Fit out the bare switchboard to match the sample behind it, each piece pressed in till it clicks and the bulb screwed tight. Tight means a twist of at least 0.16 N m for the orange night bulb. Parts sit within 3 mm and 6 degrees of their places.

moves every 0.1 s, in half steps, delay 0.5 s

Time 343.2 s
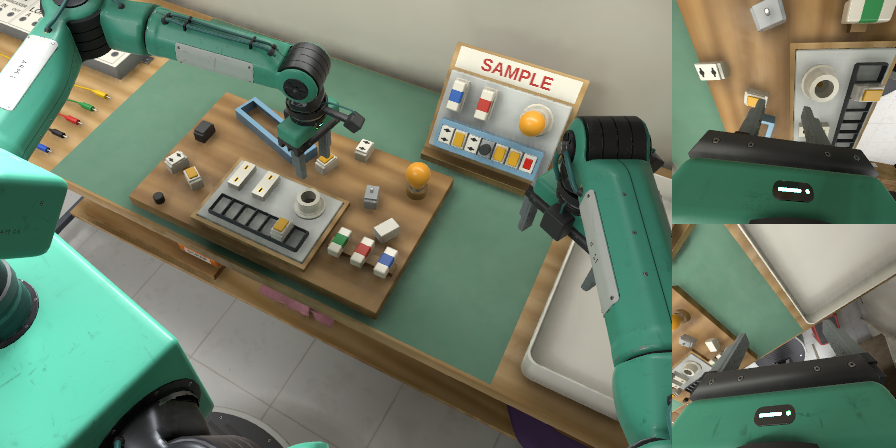C554 R567684368500600500557500418110e558634274 L480716442499600500432499426054e389648459

hold
hold
hold
hold
hold
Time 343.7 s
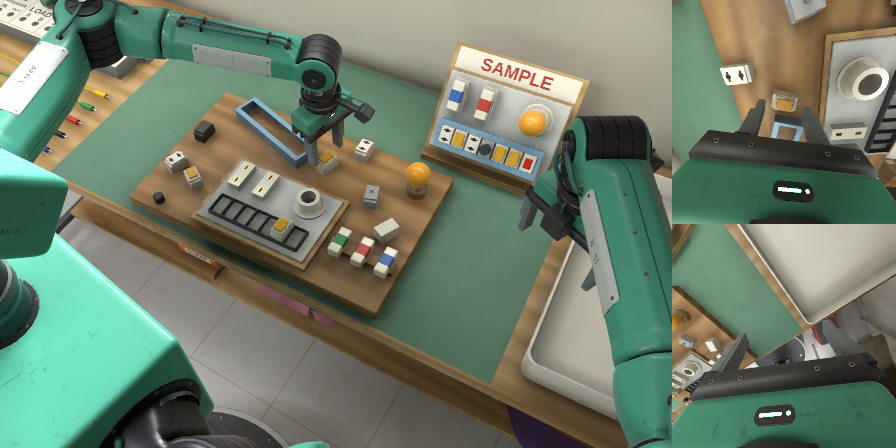C554 R567684368500600500557500418110e558634274 L483720450500600500429500429054e391651458

L496514499
L496530499
L496534499e506518499
L498526498e509510497
L498514500
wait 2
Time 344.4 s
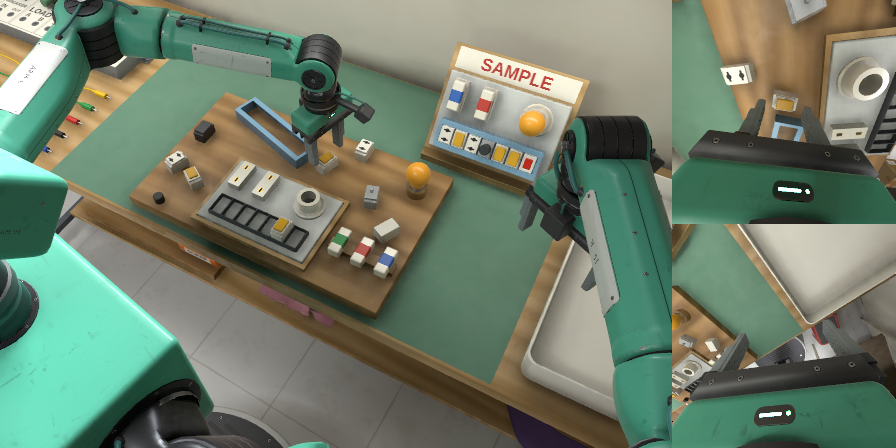C554 R567684368500600500557500418110e558634274 L483722449500600501429500429054e391653458

hold
L496500499498500500460
L498500500498500500460
L498498500500500500460
L498498498500500500490
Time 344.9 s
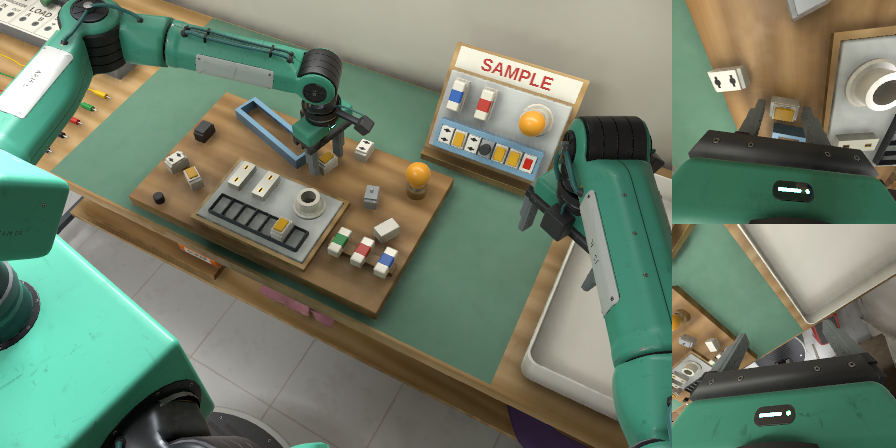C554 R567684368500600500557500418110e558634274 L483727449500600501429500429054e392654458

L496494497500500500490
L495472495500498500490
L493446493500494500500
L489438484500492500500
L482446476500492500500
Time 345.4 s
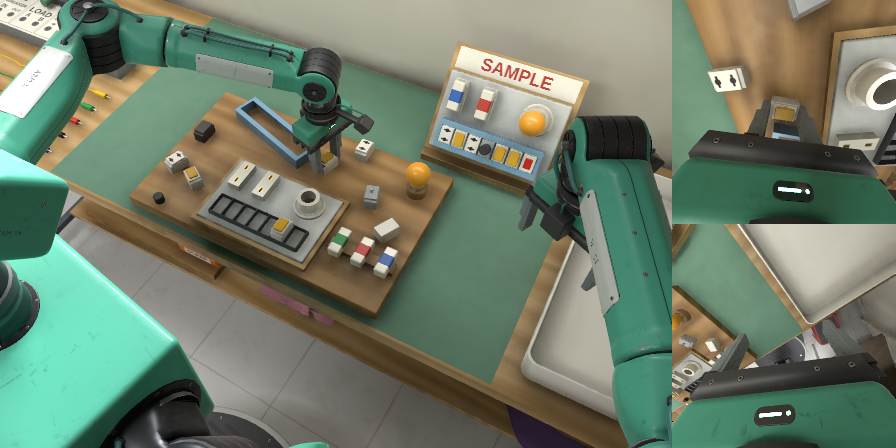C554 R567684368500600500557500418110e558634274 L483727449500600500429500429039e392654458

L477458467500492500500e487474502
L473468461500492500500
L468476452500490500500
L462486442500490500500
L449492424500486500500
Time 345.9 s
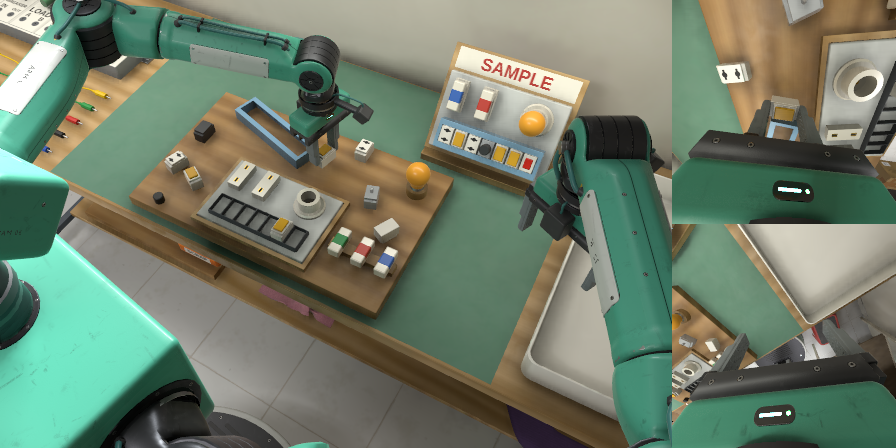C554 R567684368500600500557500418110e558634274 L482717447500600500432500426039e389649459

L436496405498482502500e479490502
L433500397498480502500
L438504403500482500500
L452514426500488500500
L468518452
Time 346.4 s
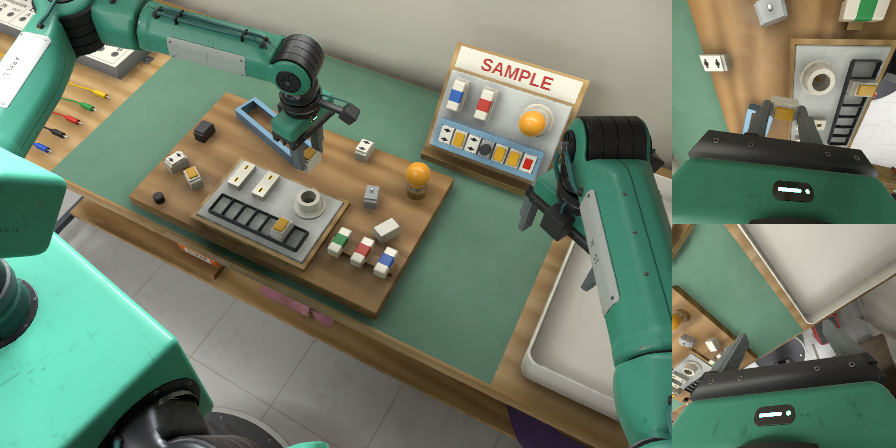C554 R567684368500600500557500418110e558634274 L474711435500600501439501421039e384645460

L484512477498498502500
L494504491
hold
hold
hold
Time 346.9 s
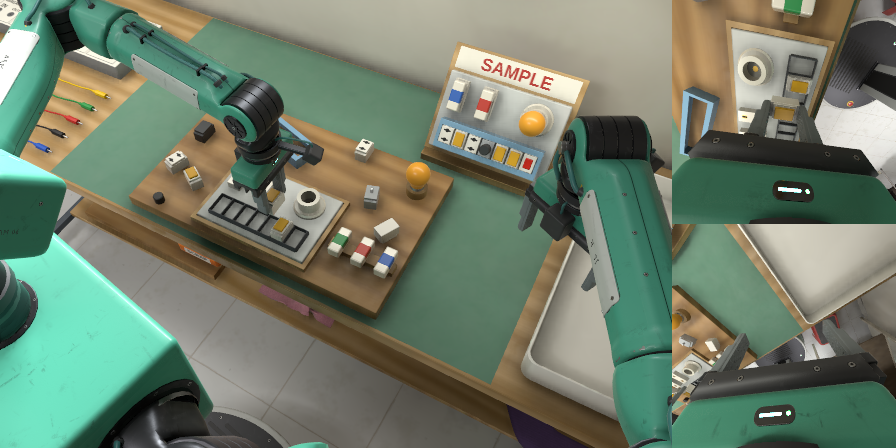C554 R566684368500600500557500418110e558634274 L459713412500600501451501413039e381645460

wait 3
L498522500
L498544502e508520499
L498544502
L496526499
L496510499
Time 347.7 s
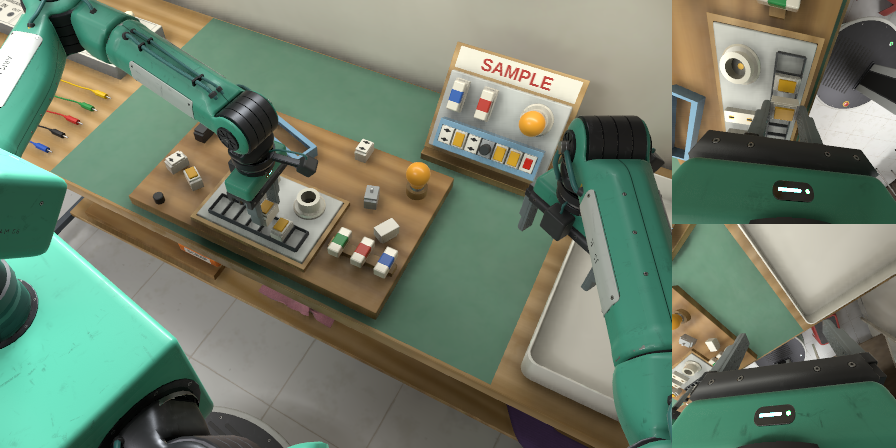C554 R567684368500600500557500418110e558634274 L458714410499600500451500413039e381645460

hold
hold
L498514500
L498524500
L498522500
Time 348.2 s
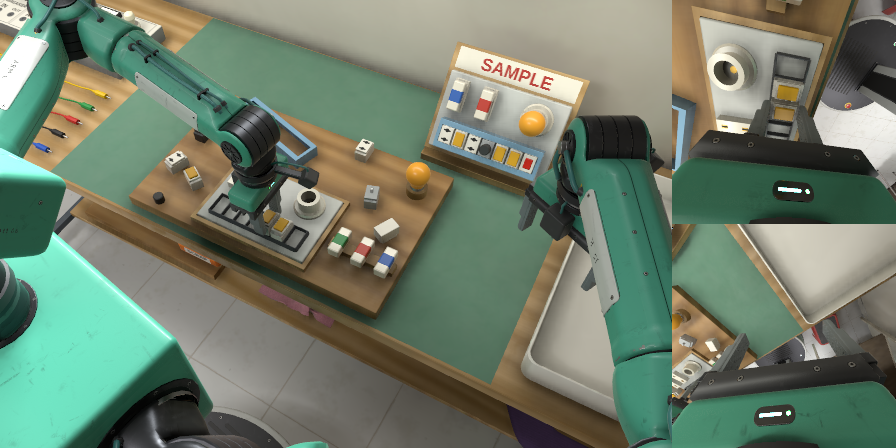C554 R566684368500600500557500418110e558634274 L458721410500600501451500413039e382648460

hold
L498504500
L498498500
L498496500
L498496500500500500500
hold
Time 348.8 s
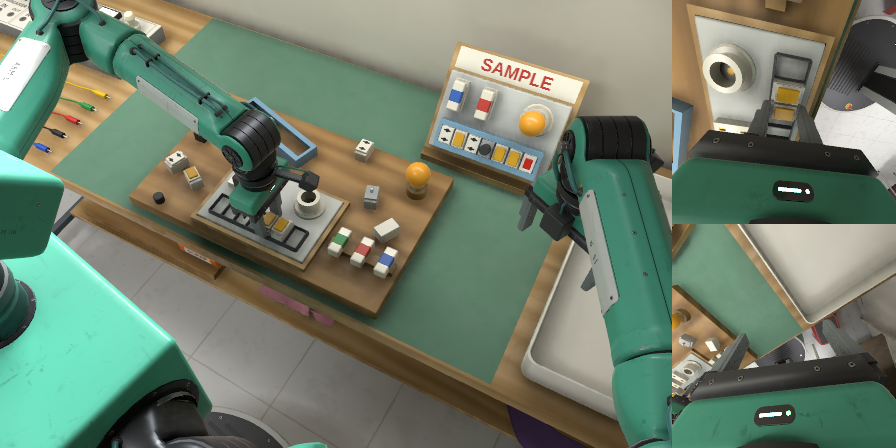C554 R566684368500600500557500418110e558634274 L458723410499600500451500413039e382650460

hold
L496496499500500500515
hold
hold
L498500500
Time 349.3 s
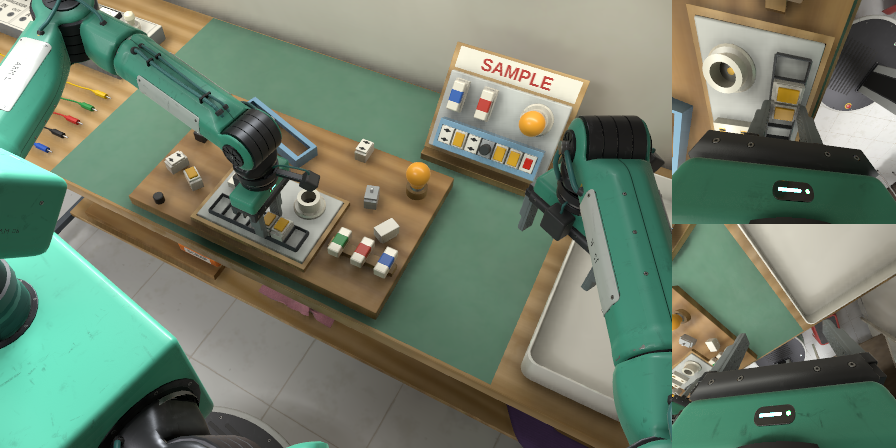C554 R567684368500600500557500418110e558634274 L458723410499600500451500413039e382650460

L498496500
L498478500
L502460500
L525464509500498500500
L555478520500494500500
L589490534500486500500e564496485
L612496543500478498500e577496479
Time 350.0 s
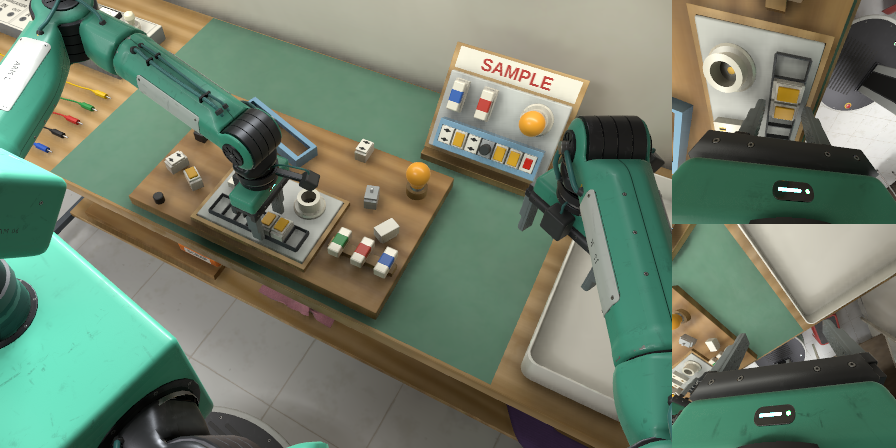C554 R567684368500600500557500418110e558634274 L458722411499600500451499413054e382649460

L620498546500474498500
L618498546500472498500
L608500542500476498500
L593504535503480496500
L566510526503486496500
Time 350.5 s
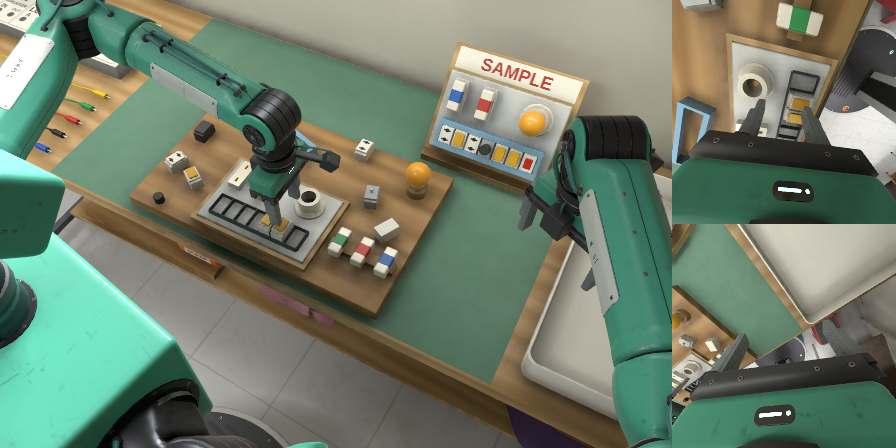C554 R567684368500600500557500418110e558634274 L472716416499600500458499409054e393646457

L543514518e538510480
L521510510
L506502503
hold
hold
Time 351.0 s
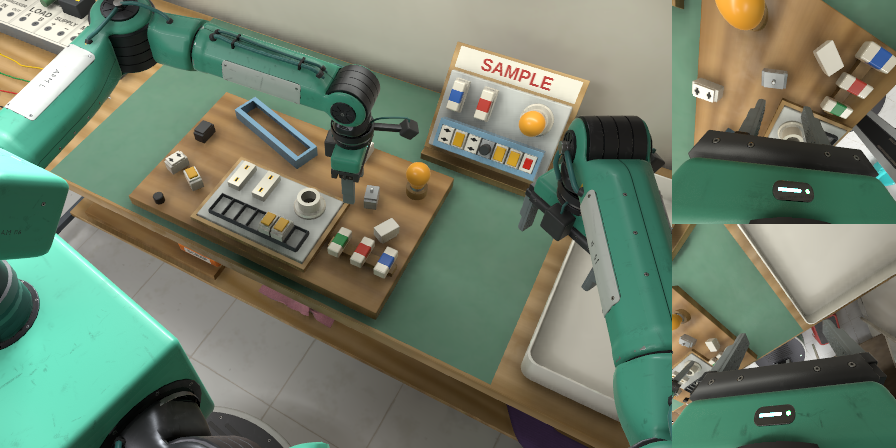C554 R567684368500600500557500418110e558634274 L500717426499600500477500403054e412650450

L498498500500498500500
hold
hold
hold
hold
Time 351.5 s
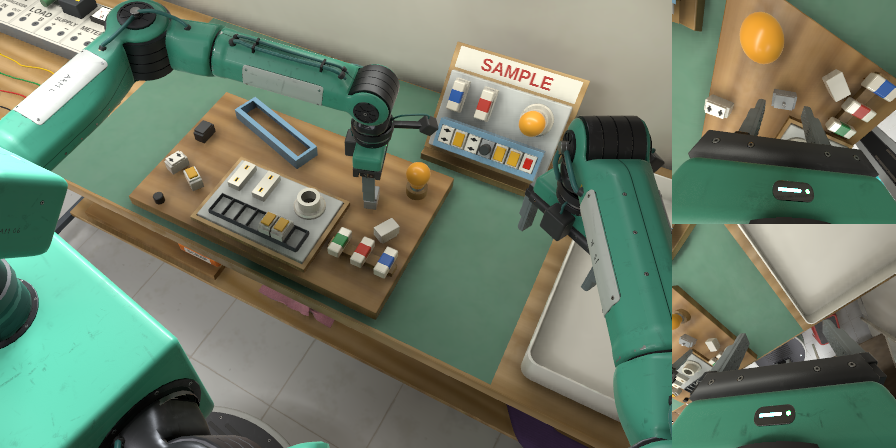C554 R567684368500600500557500418110e558634274 L505719428500600500479500402054e414650449

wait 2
L496518499
L494536499
L496540501
L498532502
L498518500
hold
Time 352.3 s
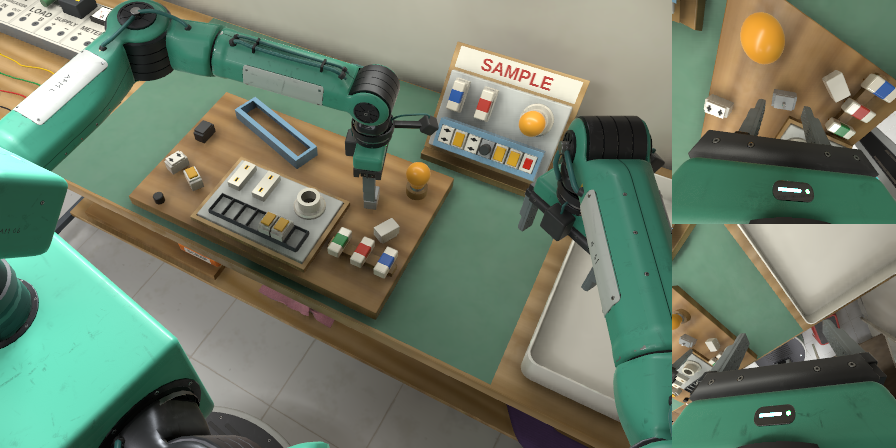C554 R567684368500600500557500418110e558634274 L505720428500600500480500402054e415651448

hold
L496498499500500500460
L496498499500500500460
L498498500500500498460
L498498500
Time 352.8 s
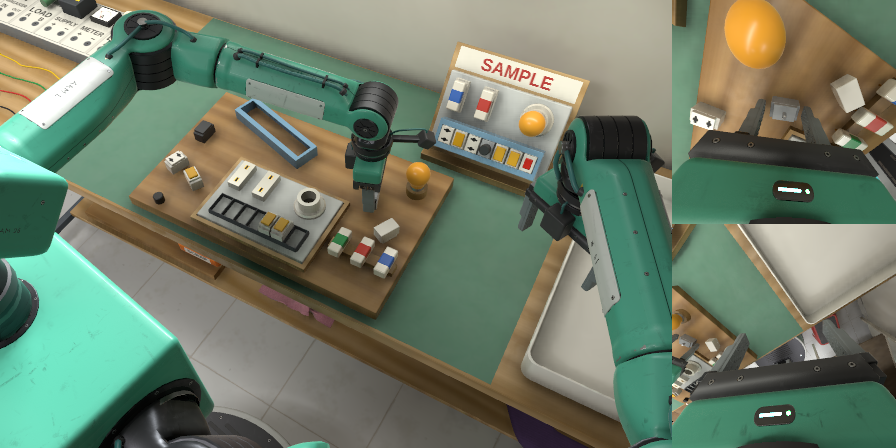C554 R567684368500600500557500418110e558634274 L504727428500600500480500402054e415655448

L498498500500500500500
L498498500500500500460
L496494499500500500490
L492474499500502500490
L491450496500504500490e496470501
L483442495500506500500
L473446493500506500500
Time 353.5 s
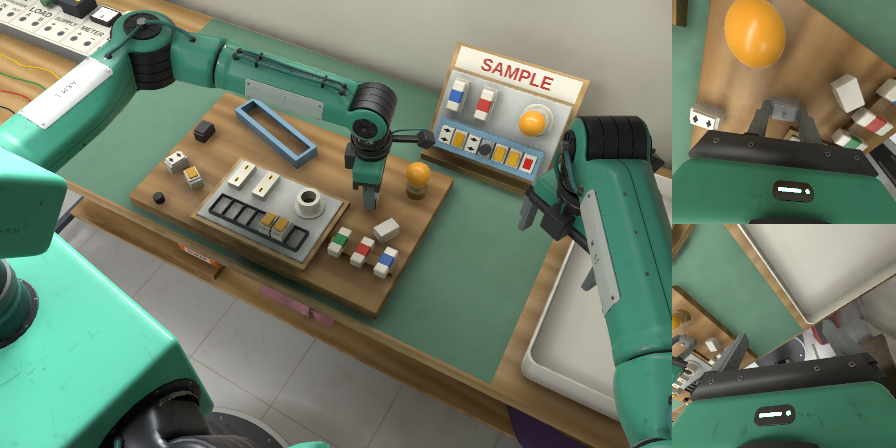C554 R567684368500600500557500418110e558634274 L504727428500600500480500402039e415655448

L463456489500506500500
L457466488500508500500
L450474487500508500500
L440482483500510502500
L422490480500512502500
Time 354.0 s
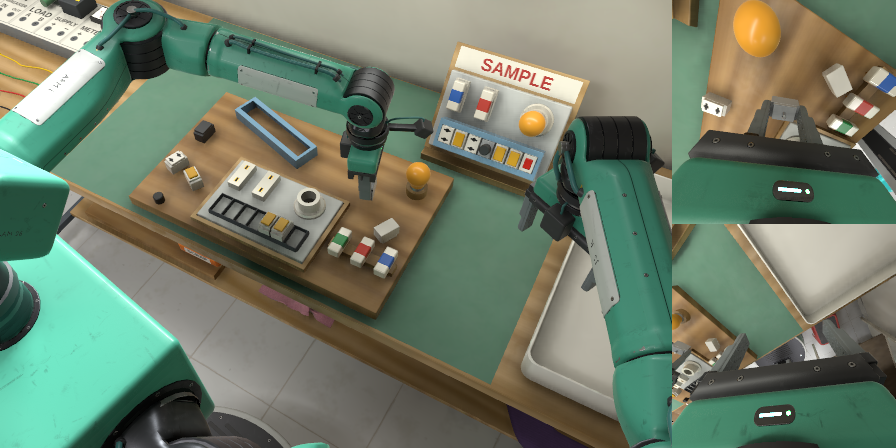C554 R567684368500600500557500418110e558634274 L501717427500600500476500403039e412648450

L407496475500516500500e433492524
L390498470500518500500e422494525
L380500466498520502500e415498523
L382504467498518502500e418502518
L397506471500514502500e424502515
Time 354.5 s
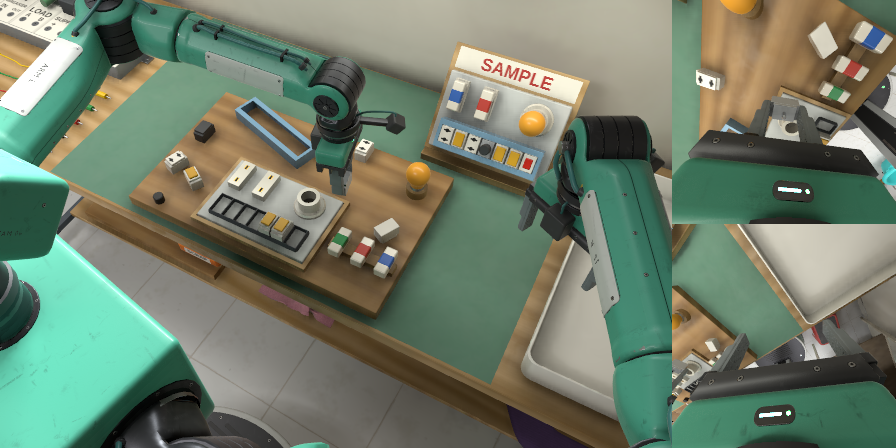C554 R567684368500600500557500418110e558634274 L487711423500600501468501405039e400645455

L423512478500510502500e443506510
L448516486500506502500
L473512493
L491504496
hold
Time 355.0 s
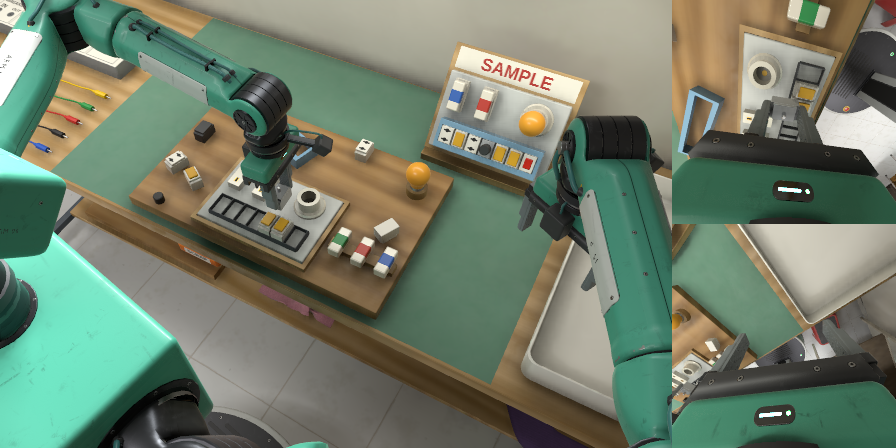C554 R566684368500600500557500418110e558634274 L459711415500600501454501411039e379644461

hold
hold
hold
hold
hold
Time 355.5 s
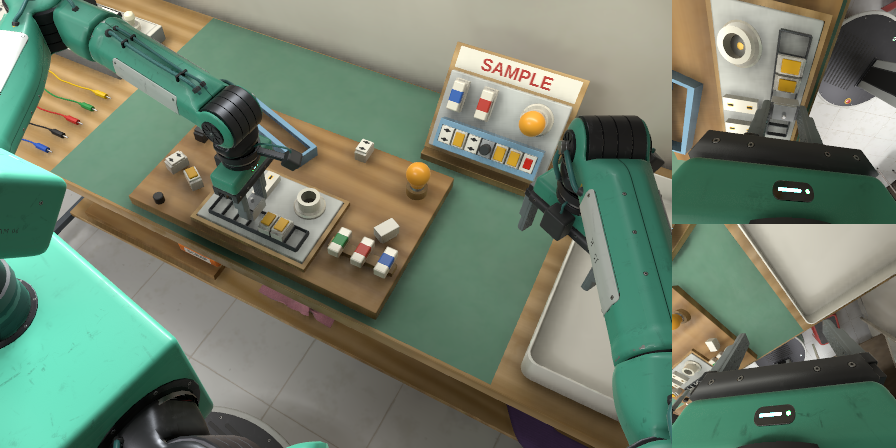C554 R567684368500600500557500418110e558634274 L452714414500600501451500413039e374645461

hold
hold
L498522500
L498542500498500500500
L498542500
L498526502
L498510500
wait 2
L498514500
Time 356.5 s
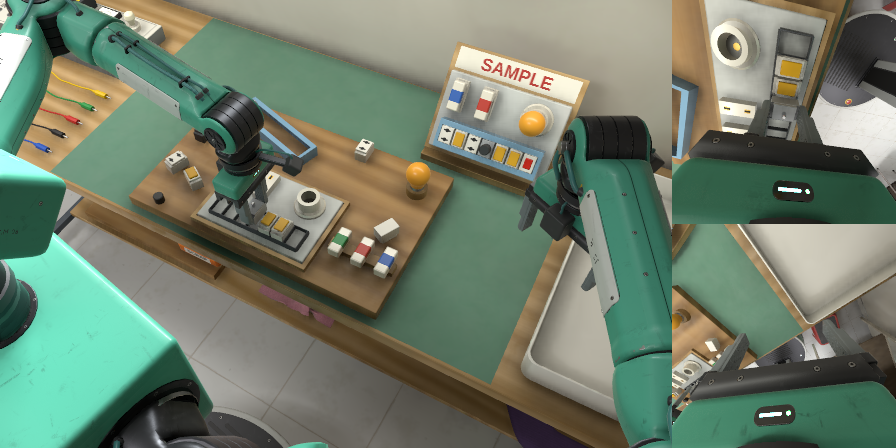C554 R567684368500600500557500418110e558634274 L452719414499600500451499413039e374649462

L498524500
L498522500
hold
L498504500
L498498500
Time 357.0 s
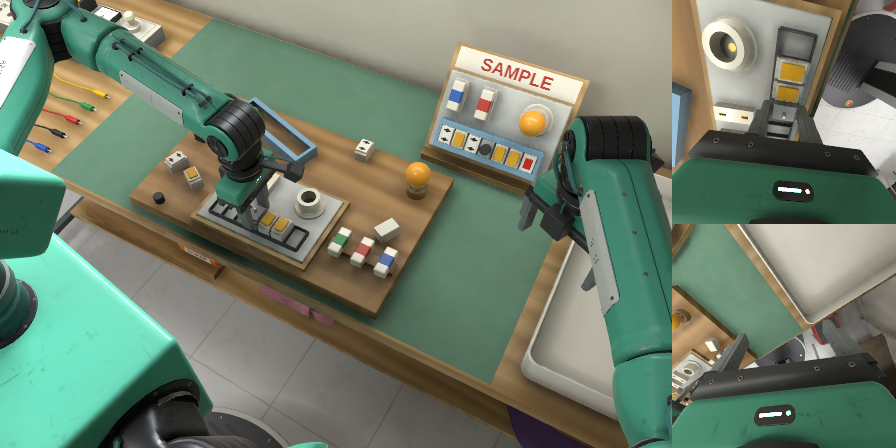C554 R567684368500600500557500418110e558634274 L452721414500600500451500413039e374650462

L498496500
hold
hold
hold
L498496500500500500511
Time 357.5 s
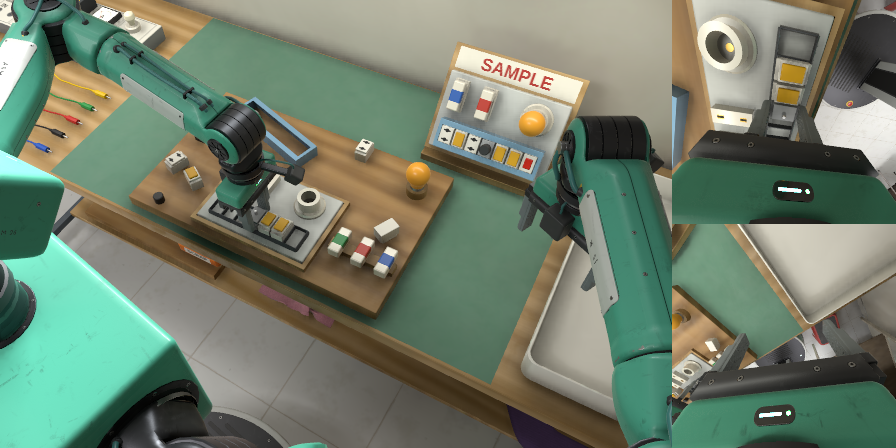C554 R566684368500600500557500418110e558634274 L452723414500600500451500413039e375651462

hold
hold
hold
L498496500
L502476498499494496500
L511454496497488493500e498478498
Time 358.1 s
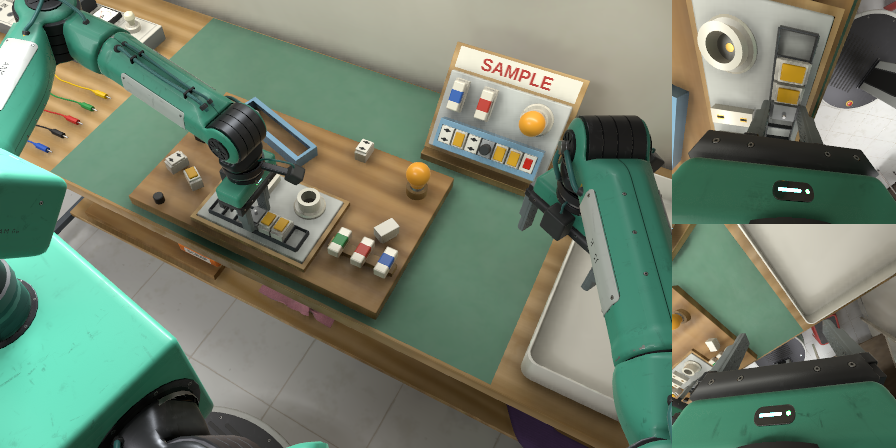C554 R567684368500600500557500418110e558634274 L452723414500600500451499413050e375650462

L523448494496482491500e502476498
L536454492496478489500
L544466492496474487500
L552476491496472487500
L565484489495468483500
L577490490496460479500
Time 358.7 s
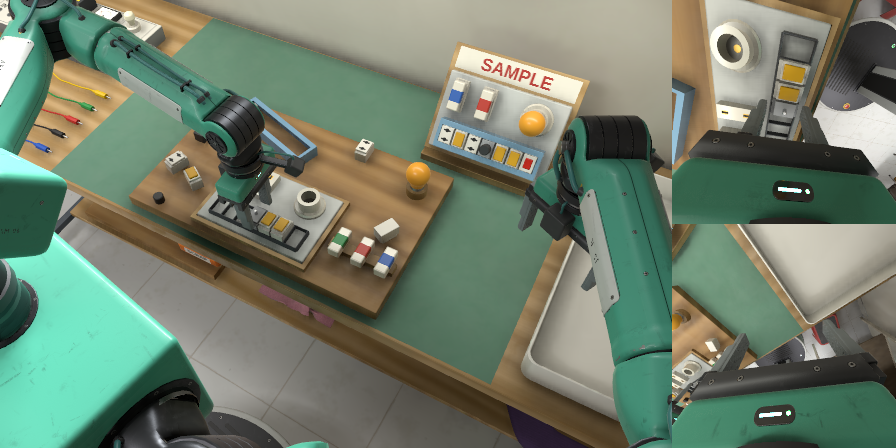C554 R566684368500600500557500418110e558634274 L454717413503600498456500410050e374647461

L592494488499452473500e557506490
L601494490499446469500e566506485
L606496489501442470500e572508483
L603498490505444470500
L595498493509452473500
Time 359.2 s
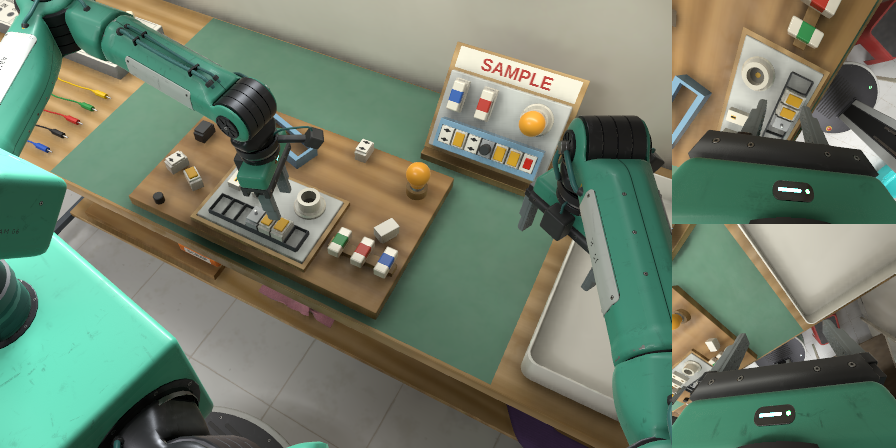C554 R567684368500600500557500418110e558634274 L469710411516599497481500402050e382646460

L580502494508460479500
L564510495507468483500
L551518497506476487500
L535526498506484491500
L518528499503488494500e524518488
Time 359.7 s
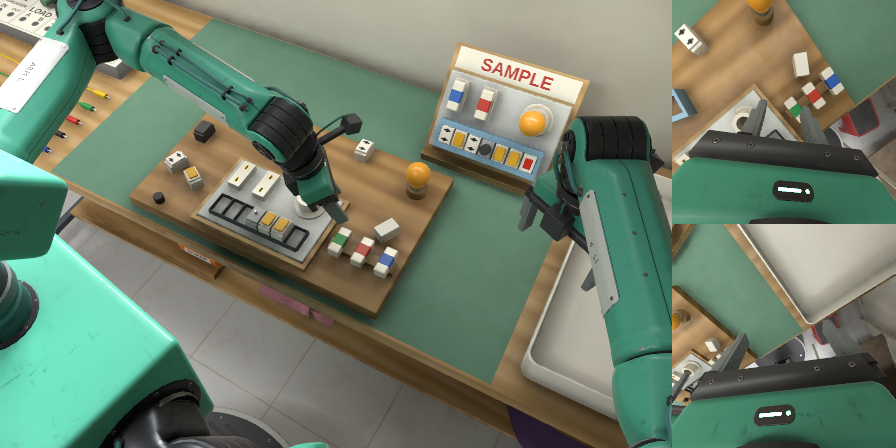C554 R567684368500600500557500418110e558634274 L496709409538592512530500405050e402648455

L506518501e514508492
hold
hold
L498494500500500498500
hold
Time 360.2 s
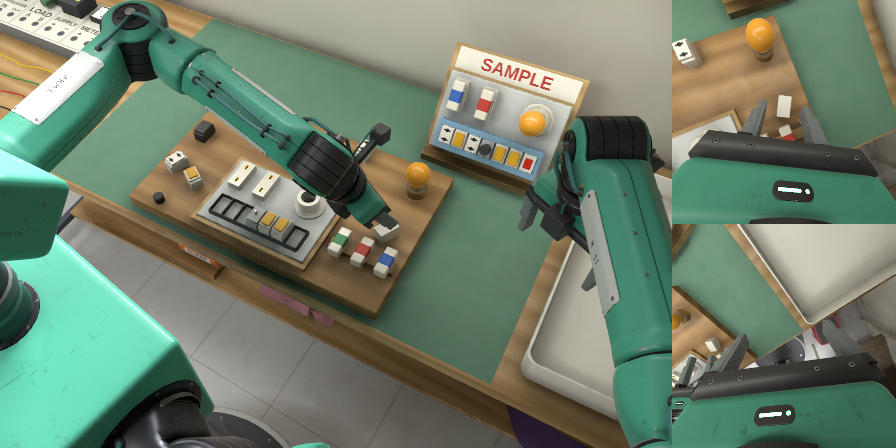C554 R567684368500600500557500418110e558634274 L510714408543586526552500414050e414653449

hold
hold
hold
hold
L498516500500500500488
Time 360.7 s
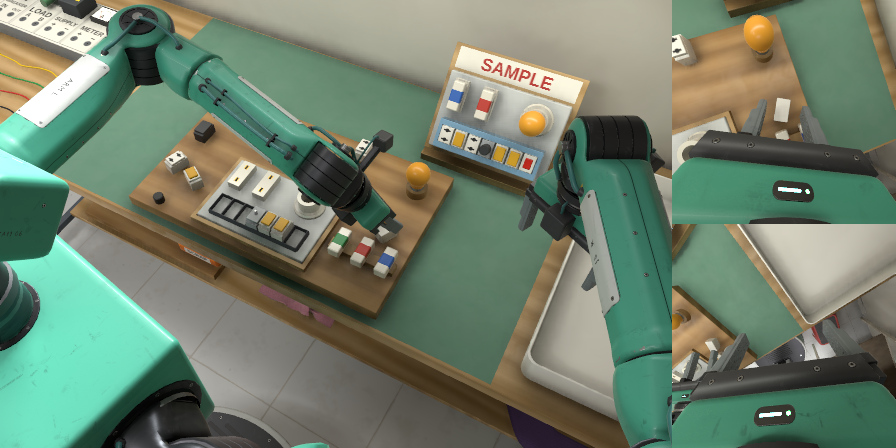C554 R567684368500600500557500418110e558634274 L511715408544586527553500415050e414653449

L498532500
L498542502
L499536504
L500530502
L498520500
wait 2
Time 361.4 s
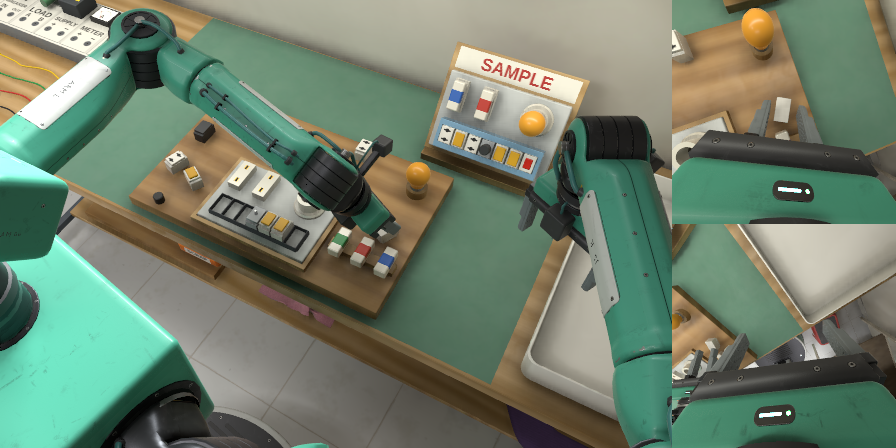C554 R567684368500600500557500418110e558634274 L511720408544586527553500415038e415656449

L498498500
hold
hold
hold
L498498500500500500462
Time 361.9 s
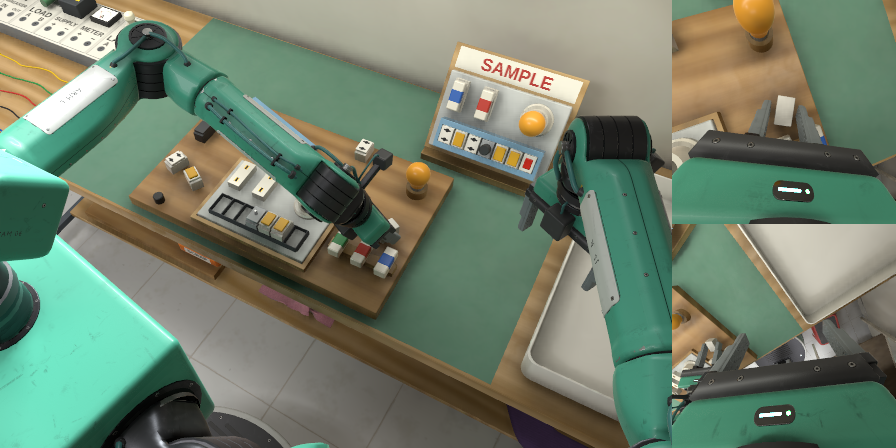C554 R567684368500600500557500418110e558634274 L511726408544586527553500415038e415659448

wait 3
L496494499
L496488499
L496480501500494500500e505488497
Re501498504 L495476503500484500500e511484494
L495476503495472505500
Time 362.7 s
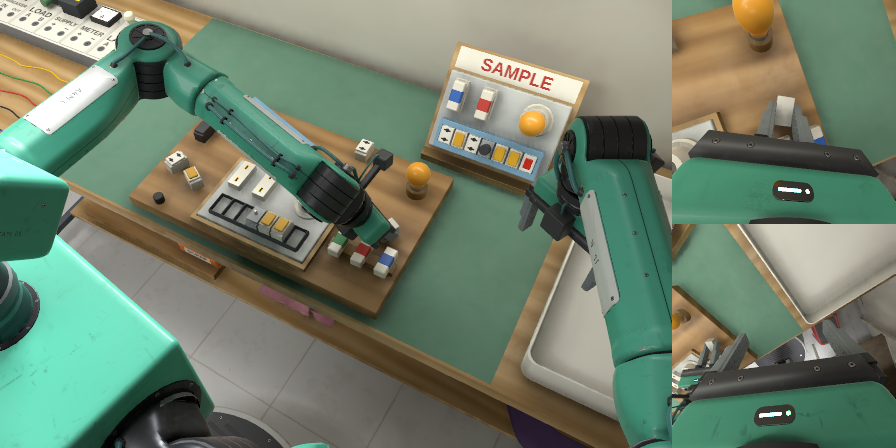C554 R567684368500600500557500418110e558634274 L511726408543586527553500415023e415660448

L493480505487460514500
L494478509480448519500
L490488510472440521500
L490494510464436522500e523518484
L490496510458434521500e510522492
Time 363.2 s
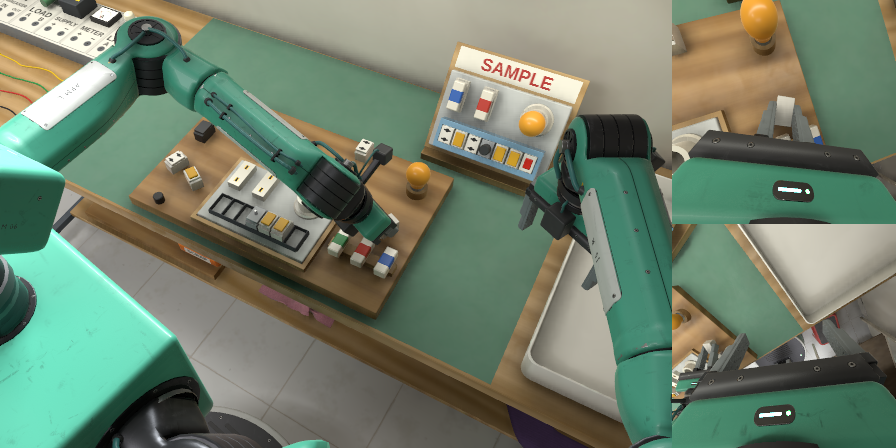C554 R566684368500600500557500418110e558634274 L511723408541586530559500420023e417657447

L490498510452434516500e500532498
L490498510450434509500e484542507
L490500512446438505500e469550515
L490498512443444498500e456554520
L490498510444452494500
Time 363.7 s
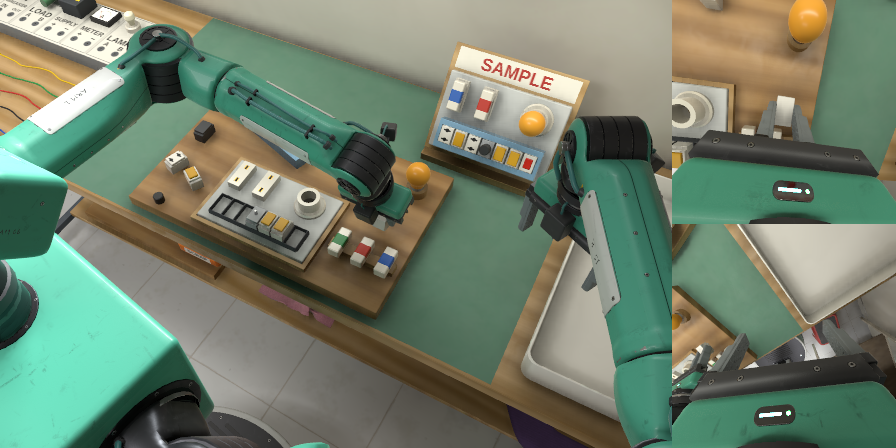C554 R567684368500600500557500418110e558634274 L509719411510597520591499459023e422660444

L490498510445462490500
L492498509446474486500
L492498509448488485500
L493500507452498485500
L495506505454500486500
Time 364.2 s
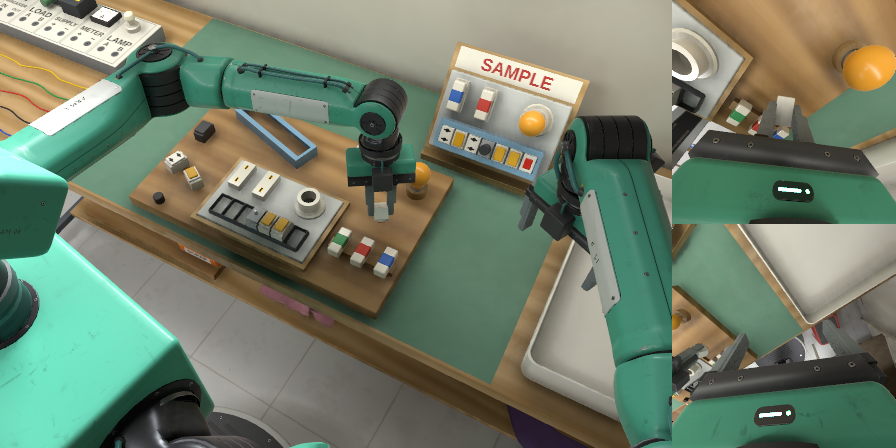C554 R567684368500600500557500418110e558634274 L507719414504597475599500514023e413672448

L497510504460500487500
L498512502464500487500
L496514497472500489500
L496516497481500493500
L498514500491500496500
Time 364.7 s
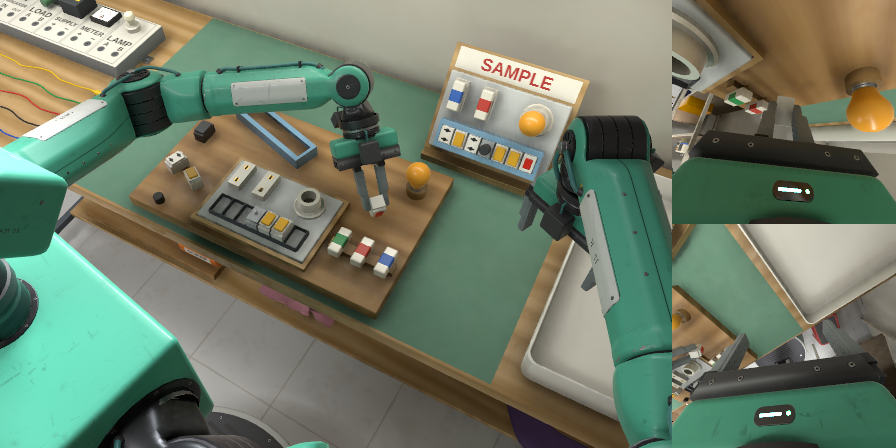C554 R567684368500600500557500418110e558634274 L506719416519574435596500529023e402688449

L498512500
L498508500498500500500
L496506499
L496506499
hold
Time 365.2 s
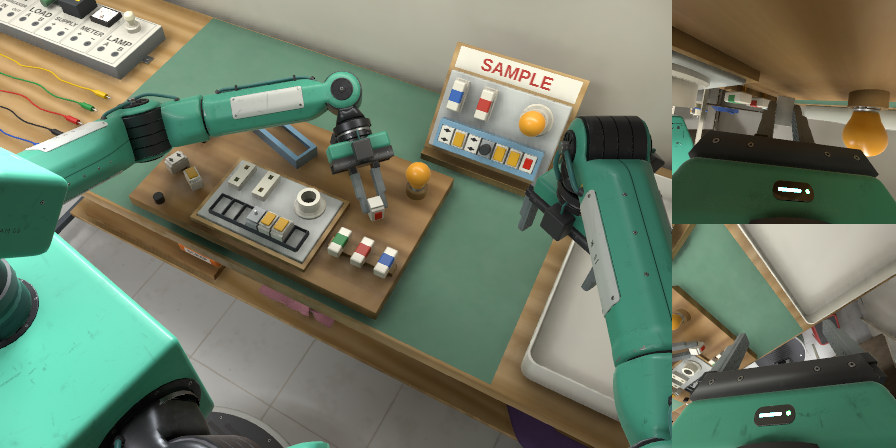C554 R567684368500600500557500418110e558634274 L506724416525553419596500529023e400698445

L498502500
L498500500
hold
hold
L498500500500500500529
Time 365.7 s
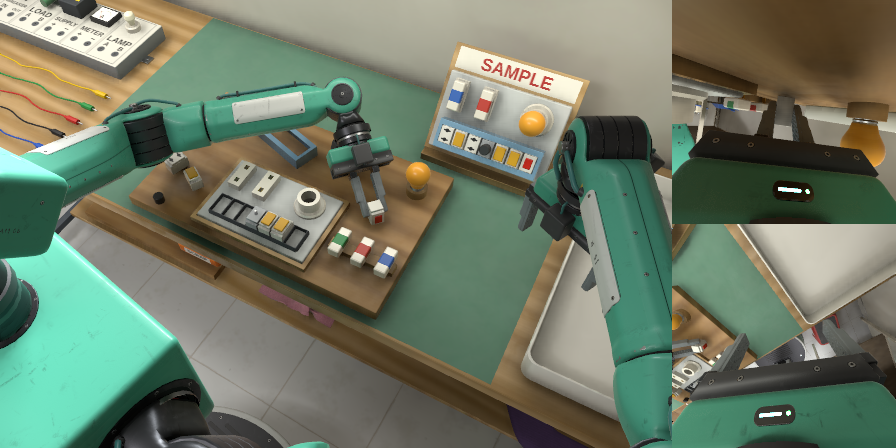C554 R567684368500600500557500418110e558634274 L506726416525551418596500529023e400699444

hold
hold
hold
L496496499510500502500
L496492499523500506500e505466515
L498486500537500511500
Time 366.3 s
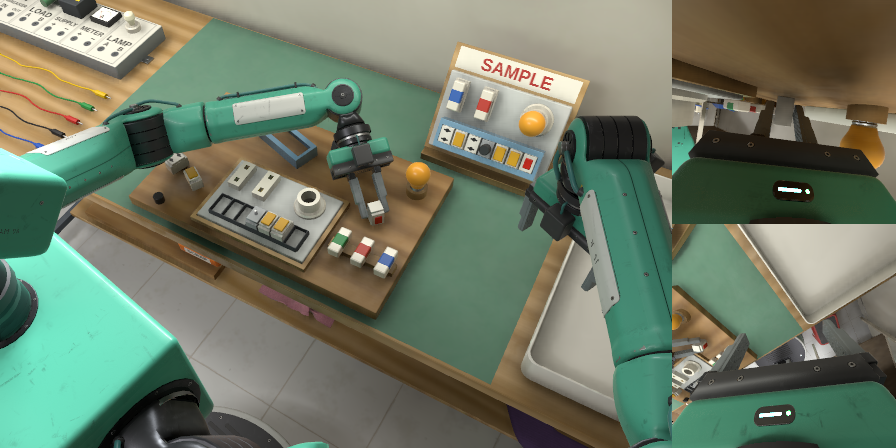C554 R567684368500600500557500418110e558634274 L506727416525551418596500529050e401699444

L498486500546500514500
L496490499554500518500
L496494499560500519500
L498496500566500520500
L498498500567500520500
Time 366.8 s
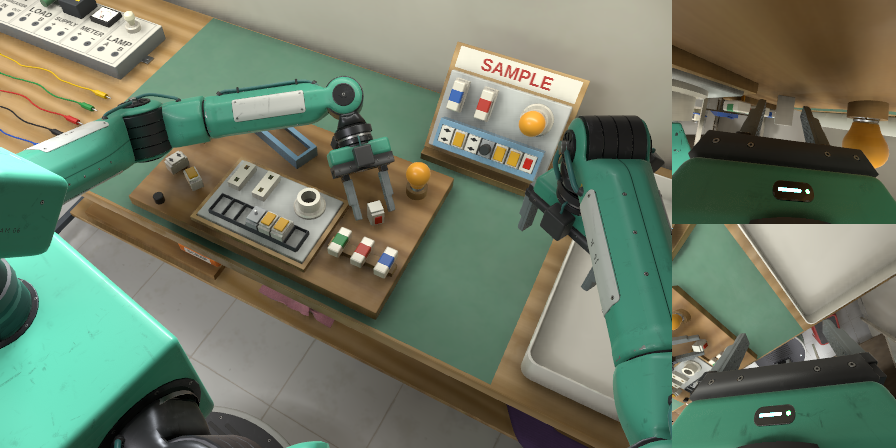C554 R567684368500600500557500418110e558634274 L506726416523564427596500529052e401693447

L498496500569500521500
L496496501569500521500e567426476
L496496499567500520500
L498498500566500520500
L498500500562500519500
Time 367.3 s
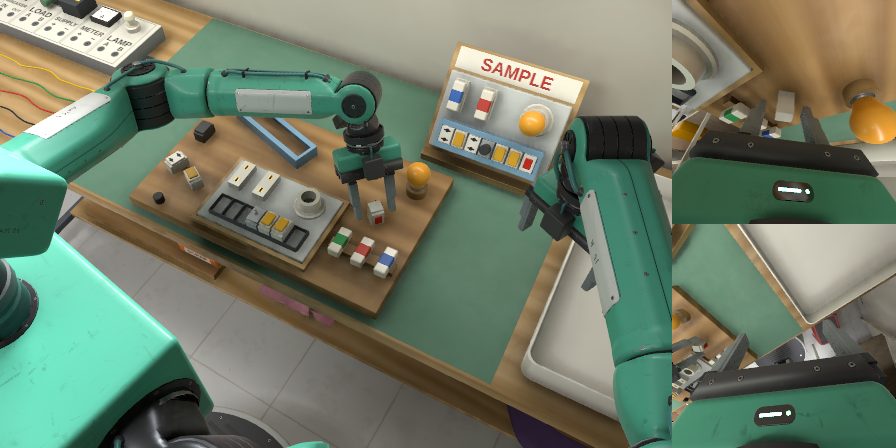C554 R567684368500600500557500418110e558634274 L506725416509595471596500529052e410675449

L498502502558500519500
L496504501550498515500e560480448
L496502499544500514500
L496502499531500510500
hold
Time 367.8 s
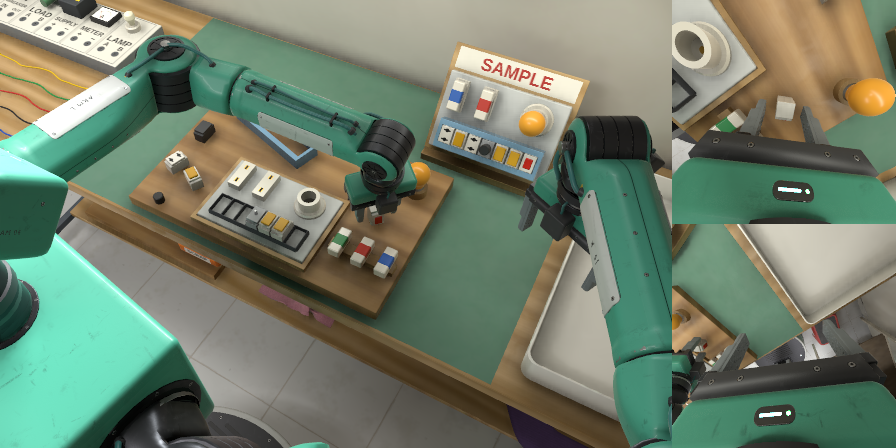C554 R567684368500600500557500418110e558634274 L506725416491595530596500529052e427660440

L498498502504500501500
L498498500
hold
hold
hold
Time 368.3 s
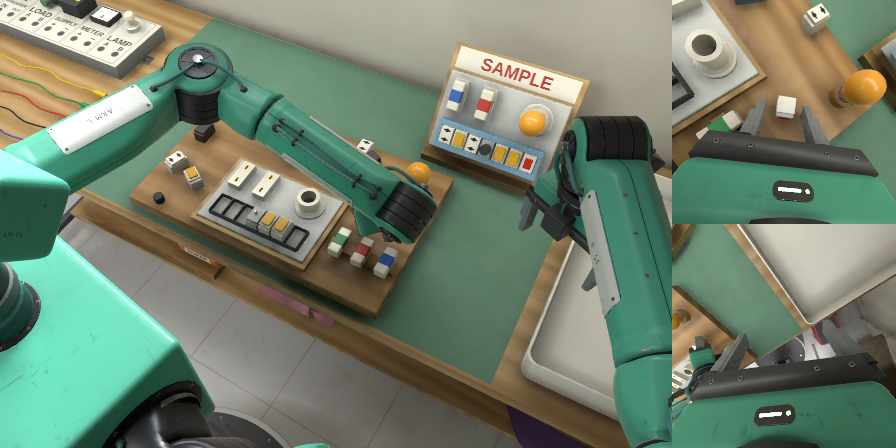C554 R567684368500600500557500418110e558634274 L506726417482579559596500529052e438657430

hold
L496498499
hold
hold
hold
hold
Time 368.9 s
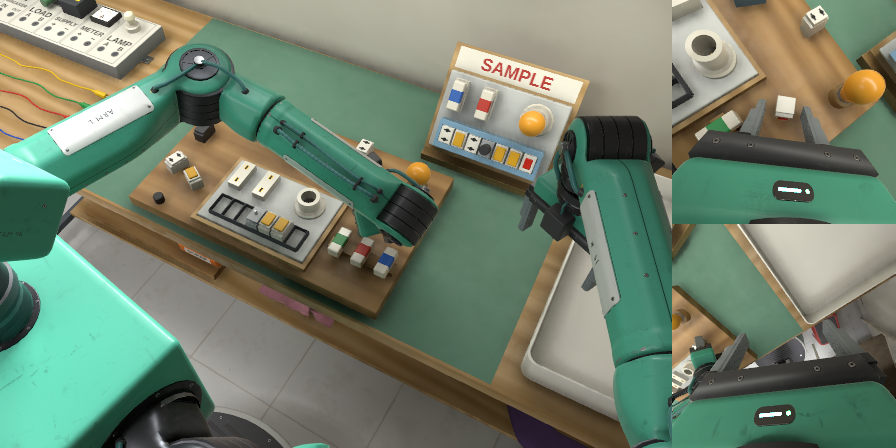C554 R567684368500600500557500418110e558634274 L506726417482578559596500529052e438657429

hold
hold
L498498500500500500460
L498498500500500500460
L498498500500500500460
L496498499500500500476
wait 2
L498496500
L498490500
L498486500491500496500
